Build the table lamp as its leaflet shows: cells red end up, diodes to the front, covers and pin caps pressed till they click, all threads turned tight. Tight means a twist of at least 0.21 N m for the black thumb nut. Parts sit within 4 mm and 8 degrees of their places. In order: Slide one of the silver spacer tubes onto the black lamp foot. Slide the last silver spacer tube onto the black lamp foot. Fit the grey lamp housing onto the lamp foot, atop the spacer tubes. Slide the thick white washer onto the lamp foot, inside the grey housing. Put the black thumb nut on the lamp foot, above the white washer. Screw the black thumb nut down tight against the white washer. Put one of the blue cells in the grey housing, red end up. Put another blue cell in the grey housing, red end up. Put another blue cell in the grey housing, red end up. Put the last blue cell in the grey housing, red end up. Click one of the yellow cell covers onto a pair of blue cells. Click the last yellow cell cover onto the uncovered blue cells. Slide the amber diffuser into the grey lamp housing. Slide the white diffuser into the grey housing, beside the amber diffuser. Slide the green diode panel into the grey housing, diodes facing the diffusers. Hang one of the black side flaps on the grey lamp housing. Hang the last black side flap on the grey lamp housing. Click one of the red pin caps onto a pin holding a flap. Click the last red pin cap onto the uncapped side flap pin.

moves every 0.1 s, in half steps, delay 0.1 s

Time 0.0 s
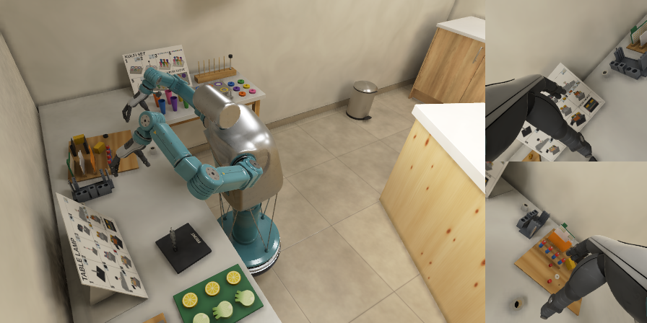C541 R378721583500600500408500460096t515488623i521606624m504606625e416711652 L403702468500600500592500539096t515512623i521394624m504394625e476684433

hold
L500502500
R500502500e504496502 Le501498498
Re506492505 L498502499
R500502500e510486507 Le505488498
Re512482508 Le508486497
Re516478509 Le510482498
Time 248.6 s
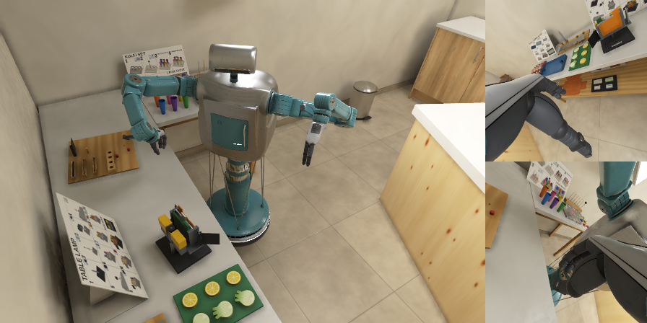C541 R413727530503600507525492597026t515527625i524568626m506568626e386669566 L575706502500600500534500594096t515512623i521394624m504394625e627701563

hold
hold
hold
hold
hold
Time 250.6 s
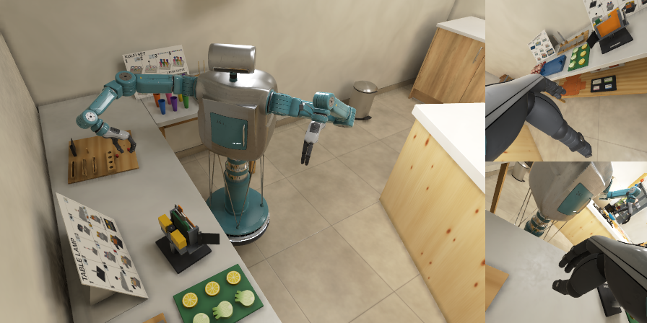C541 R368736536508600499600492502026t515527625i524568626m506568626e366683598 L575707502500600500534500594096t515512623i521394624m504394625e627701563

R415518523499572502500e487514562
R417518524499572502500
R418516527500572500500
R419518529500572500500
R419518529500574500500
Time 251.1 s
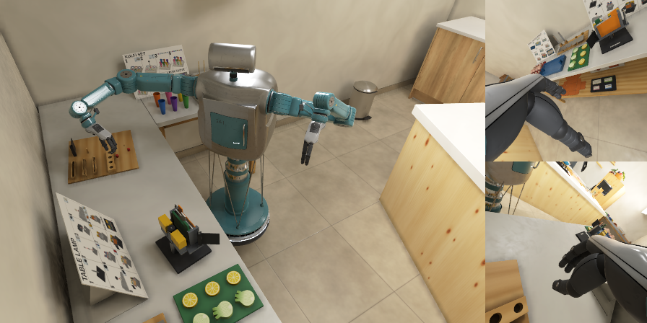C541 R345741543506600495579492439026t515527625i524568626m506568626e364687614 L575707502500600500534500594096t515512623i521394624m504394625e627700563

R420518532499574502500
R421516535499572502500
R423516535499572502500
R422518537500574500500
R424518538500574500500
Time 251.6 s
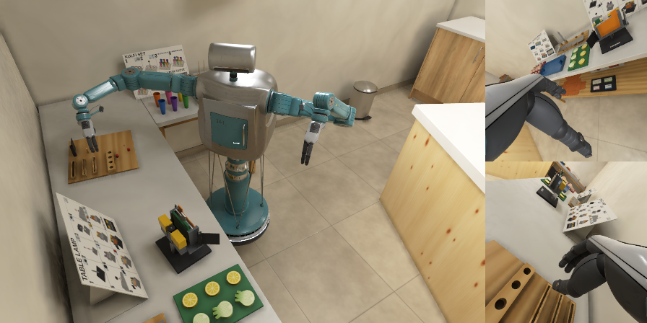C541 R324745552501600493523493403026t515527625i524568626m506568626e365691628 L575707502500600500534500594096t515512623i521394624m504394625e627700563

R423516540499572502500
R425516541499572502500
R426518543500574500500
R425518545500574500500
R427518546499572502500
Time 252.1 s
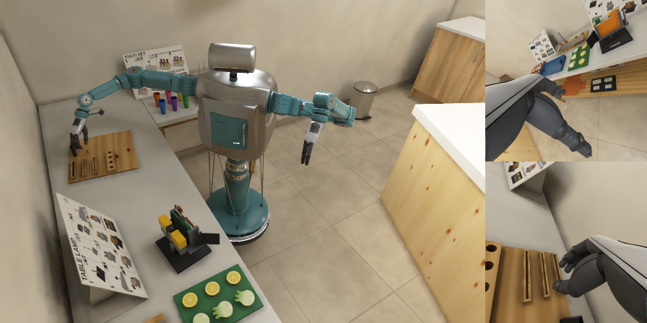C541 R304750564497600493456493410026t515527625i524568626m506568626e367693636 L575707502500600500534500594096t515512623i521394624m504394625e627700563

R429518545502568501500
R435516543502564501500
R443514540502560501500
R451512535502552501500
R458512529502542501500
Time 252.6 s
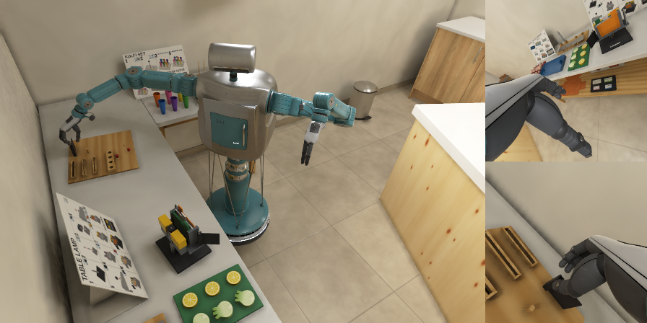C541 R287754576494600496414493450026t515527625i524568626m506568626e366693632 L575707502500600500534500594096t515512623i521394624m504394625e627700563

R470508522502530501500
R481506513502518501500
R490502507499508502500
hold
R500500500
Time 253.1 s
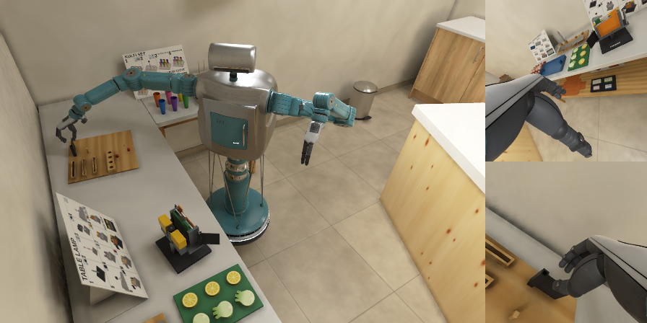C541 R281756580493600497406492468026t515526625i524568626m506568626e366693629 L575707502500600500534500594096t515512623i521394624m504394625e627700563

hold
hold
hold
R500512500503502499500t500506500i500497500m500496500
R502522501t500508500i500494500m500494500
R502530501
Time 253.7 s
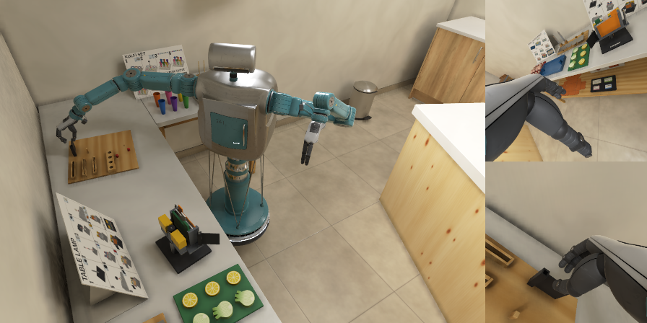C541 R281758580493600498405493469019t515530625i524565626m506565626e365693628 L575707502500600500534500594096t515512623i521394624m504394625e627700563

R501532503t500507500i500494500m500494500
R499530502t500506500i500494500m500494500
R500526500t500506500i500494500m500494500
R500520500t500506499i500494499m500494499
R500512500t500505499i500494499m500494499
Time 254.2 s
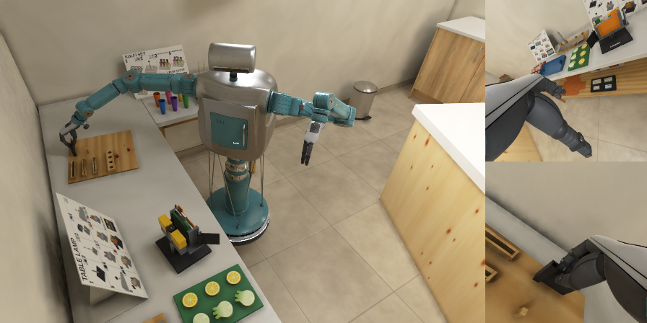C541 R281765580493600498405493469002t515539625i524556626m507556626e365695626 L575707502500600500534500594096t515512623i521394624m504394625e627700563

R500506500t500502500i500494500m500499500
Rt500503499i500499500m500499499
Rt501509497i499499499m499497498
Rt501515495i498497498m499494497
Rt502516494i498494497m499492496
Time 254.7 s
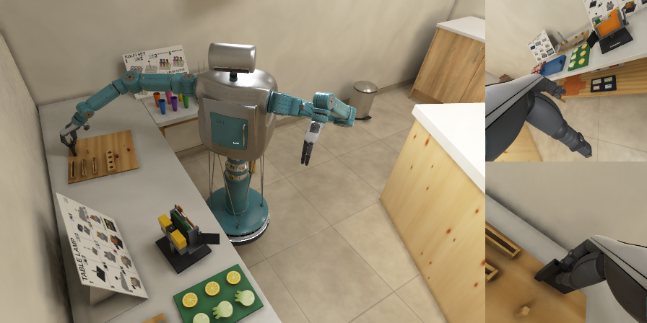C541 R281766580493600498405493469000t515541624i523554625m506555625e365695626 L575707502500600500534500594096t515512623i521394624m504394625e627700563

hold
hold
R500484500
R500468500
R498452499
R498444499
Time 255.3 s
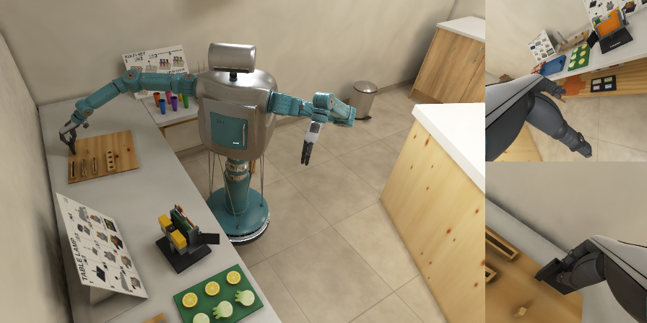C541 R281760580493600498405493469000t515542624i523554625m506555625e365694628 L575707502500600500534500594096t515512623i521394624m504394625e627700563

R500442500
R500444500
R500454500
R500466500
R501482498
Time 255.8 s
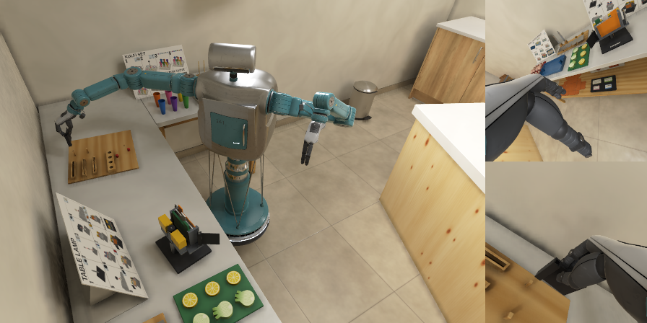C541 R281747580493600498405493469000t515542624i523554625m506555625e366692631 L575707502500600500534500594096t515512623i521394624m504394625e627700563

hold
R500500500
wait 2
B502503498
B505512494
B510525488
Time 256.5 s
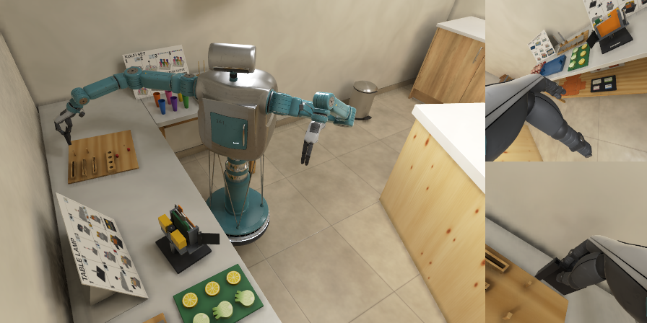C541 R281746581493600498405493469000t515542624i523554625m506555625e368692631 L574706501500600500535500594096t515512623i521394624m504394625e629700561

B516537482
B520545477
B523551473
B524554472
B524553473
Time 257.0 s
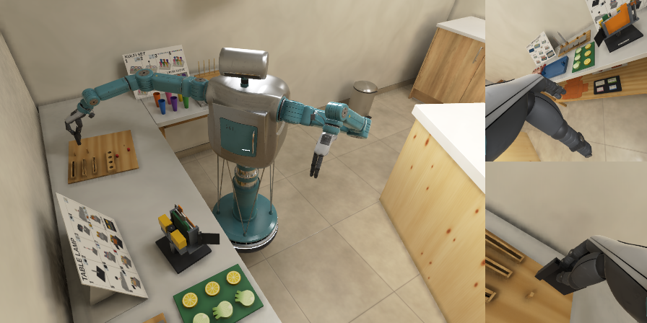C541 R298746581493600498403493477000t515542624i523554625m506555625e390692623 L583706477500600500542500591096t515512623i521394624m504394625e643700530

B522549475
R497500501501500498500 B519542478
B514532483
B509520489
B504508495
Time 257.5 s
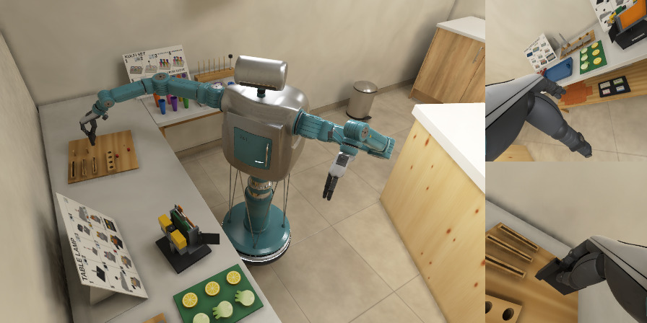C541 R315746580494600500401494485000t515542624i523554625m506555625e407692615 L591707452500600500550500587096t515512623i521394624m504394625e653700503

Ri498492497m500493497
hold
hold
hold
R501500498
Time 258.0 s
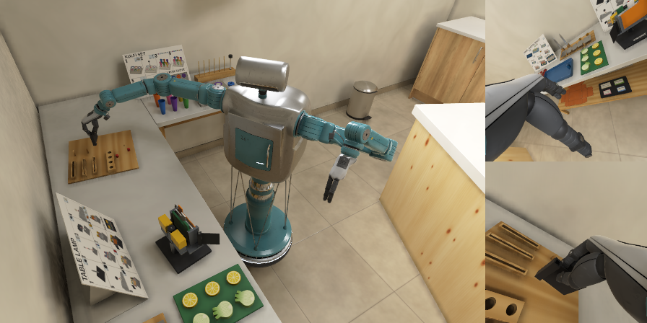C541 R315746580494600499401494486000t515542624i523554625m507555625e407692615 L590707451500600500550500587096t515512623i521394624m504394625e653700503

hold
hold
hold
R511494474500502500500
R520490450498504499500
R526488437
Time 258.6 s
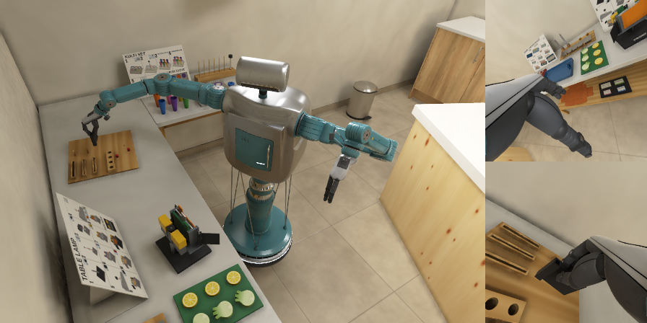C541 R316745576494600499401494487000t515542624i523554625m507555625e407692615 L590706451500600500550500587096t515512623i521394624m504394625e653700502

R530488434500504500500
R536486420500506500500
R543482403500506500500
R553480388500506500500
R560478382500508500500
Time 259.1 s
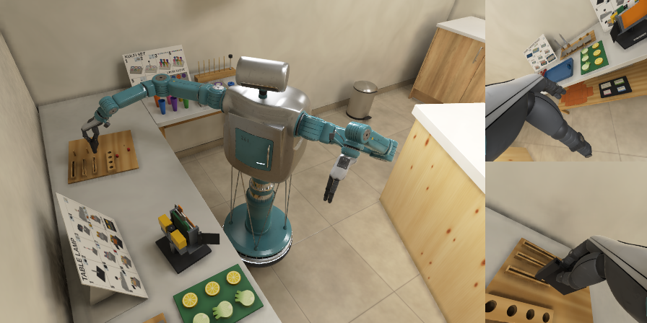C541 R326741555494600499401494491000t515542624i523554625m507555625e405690608 L590707451500600500550500587096t515512623i521394624m504394625e653700502

R564476382500508500500
R566476383500506500500t501513495i499492497e485480430
R570476384500506500500
R573474386500508500500
R579476388500508500500
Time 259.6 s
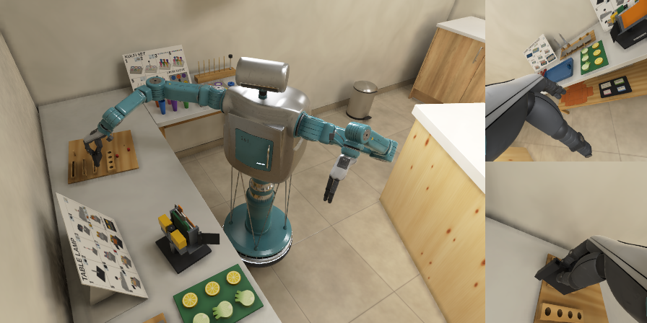C541 R343735523493600499400493498000t515541624i524554625m507555625e402686589 L590707451500600500550500587096t515512623i521394624m504394625e653701502

R581476392500508500500
R588476397501508498500e511480406
R593476401501508498500e518476405
R598474408500508500500e524480408
R603476412500508500500e530484408
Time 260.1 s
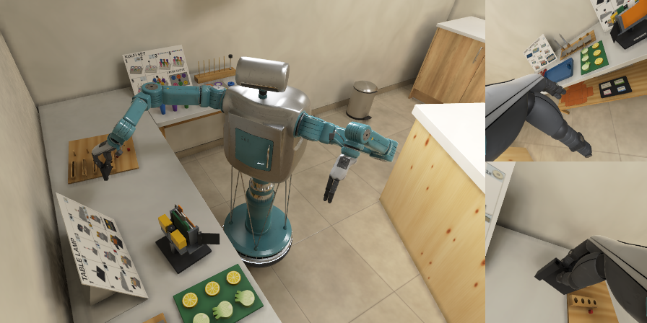C541 R366729496493600500400493506000t515541624i524554625m507555625e405681565 L590707451500600500550500587096t515512623i521394624m504394625e653700502

R610476422500508500500e535482417
R616476432500508500500e540480421
R622474443500508500500
R626476454500508500500e547474434
R630478460500506500500e557454436 Le501494503
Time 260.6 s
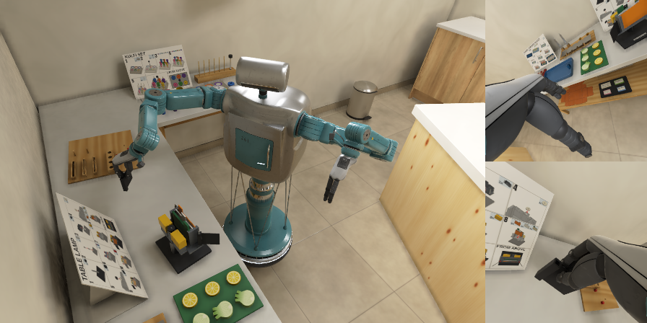C541 R396722477493600500401493514000t515541624i524554625m507555625e415676544 L590707451500600500550500587096t515512623i521394624m504394625e653700502

R631478462500506500500e572440438 Le501500503
R628478463501508498500e585436437
R623478465501508498500e590446442
R611486469500506500500e581474447
R593494474500504500500e565494457
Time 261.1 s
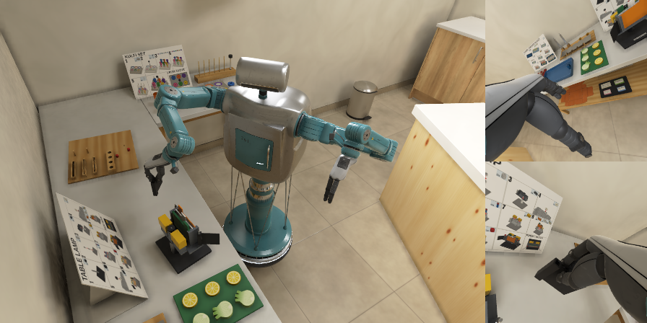C541 R430717467492600501402492520000t515541624i524554625m507555625e436663528 L590706451500600500550500587096t515512623i521394624m504394625e653700502

R567514482501504498500
R543528487
R520532494
R505528498
R500516500
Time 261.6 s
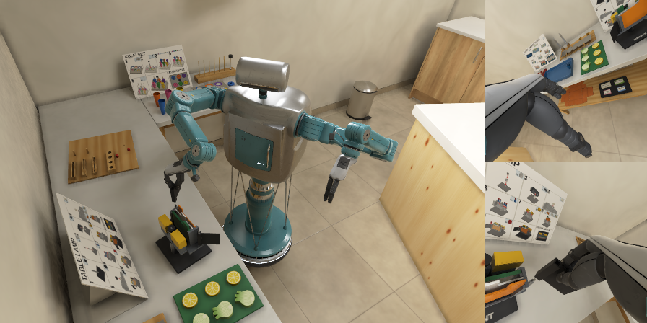C541 R443722463492600501403492522000t515541624i524554625m507555625e443666522 L590707451500600500550500587096t515512623i521394624m504394625e653700502

R500506500
hold
hold
hold
R500504500502500501500
R501510498504500502500
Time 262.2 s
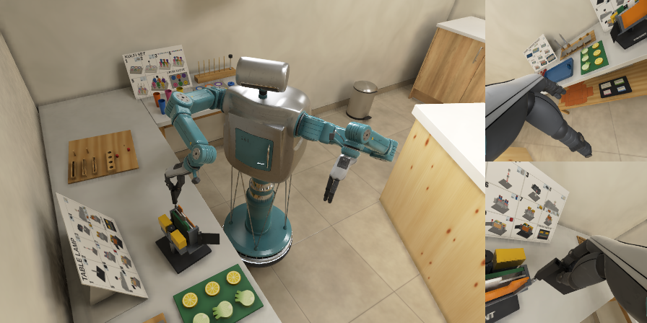C541 R443723463492600502403492522000t515541624i524554625m507555625e443667522 L590707451500600500550500587096t515512623i521394624m504394625e653700503

R501512498504500502500
R500512500
R499510502
R500510500
R500512500
